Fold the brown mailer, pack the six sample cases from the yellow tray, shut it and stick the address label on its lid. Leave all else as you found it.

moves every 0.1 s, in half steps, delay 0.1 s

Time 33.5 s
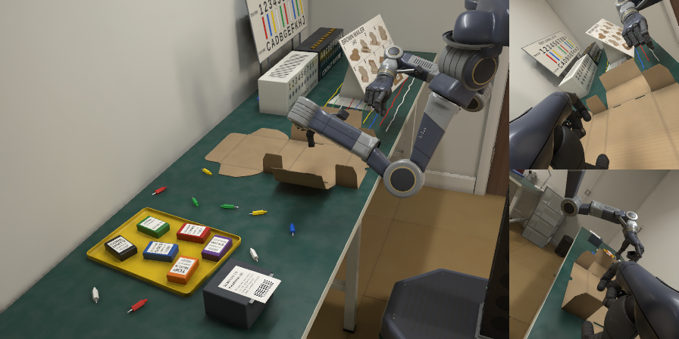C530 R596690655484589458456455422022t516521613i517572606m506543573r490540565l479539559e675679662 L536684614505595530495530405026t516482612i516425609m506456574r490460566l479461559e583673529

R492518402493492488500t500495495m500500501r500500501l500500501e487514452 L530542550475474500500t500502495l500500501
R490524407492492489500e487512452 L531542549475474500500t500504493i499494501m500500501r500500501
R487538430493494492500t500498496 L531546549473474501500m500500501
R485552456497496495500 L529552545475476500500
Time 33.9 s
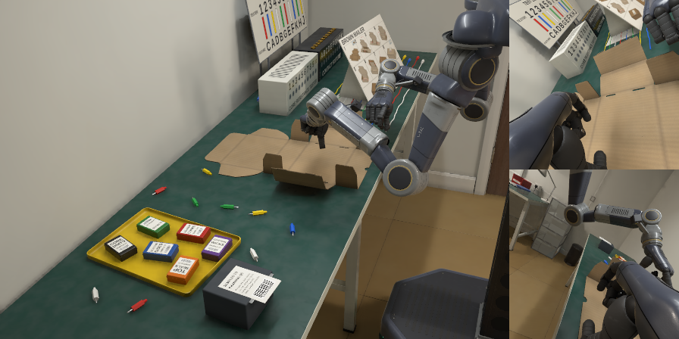C530 R594695637493588453456455422029t516516608i516577607m506543574r490540566l479539560e673681654 L542693623502599513512513402030t516484608i516422608m506456574r490460566l479461560e584674533

R488552482 L522566536480480502500t500500499
R490542499 L514576522488486502500
R495522503 L510568510
L503550501
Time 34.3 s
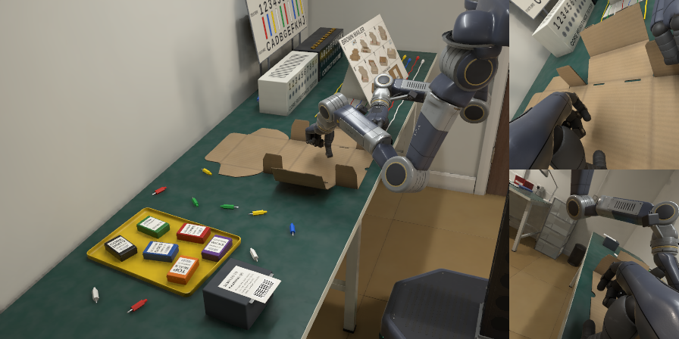C530 R591706633496588452457455422029t516516607i516578607m506543574r490540566l479539560e671682652 L546708630500600500524500403030t516484607i516422608m506457574r490460566l479461560e585676538

R502498499 L501526497500500500500
L501508497
hold
hold
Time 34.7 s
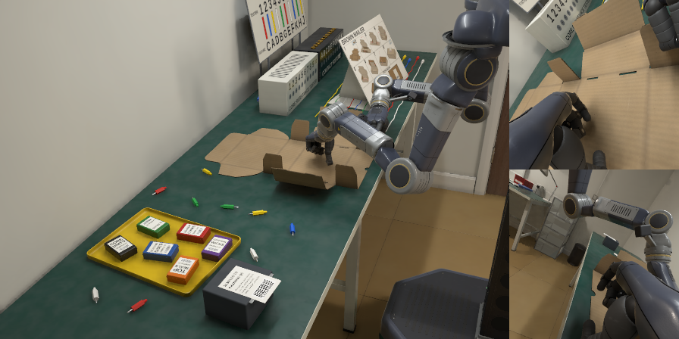C530 R591706633495588452456455422029t516516607i516578607m506543574r490540566l479539560e671682652 L546713630500600500524500403030t516484607i516422608m506457574r490460566l479461560e588677539

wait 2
R498498492 L501510493
R493498488500502500500 L499522489500502500500
R491500491 L500526491
R493500499 L500524496e502500495
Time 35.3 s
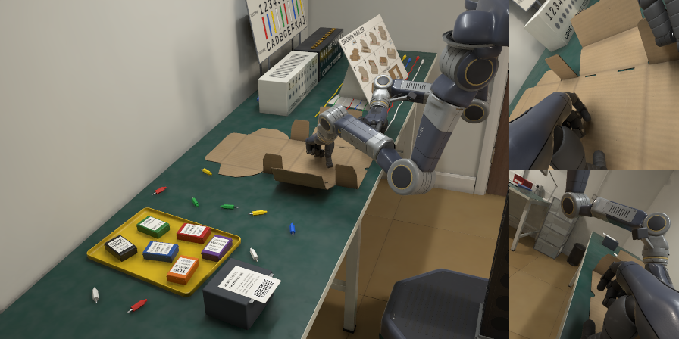C530 R590705632495588452456455422029t516516607i516578607m506543574r490540566l479539560e671682652 L545716629500600500524500403030t516484607i516422608m506457574r490460566l479461560e589677538

R496500502 L504520498
R498500501 L502520499
L502520499
Lt500502501
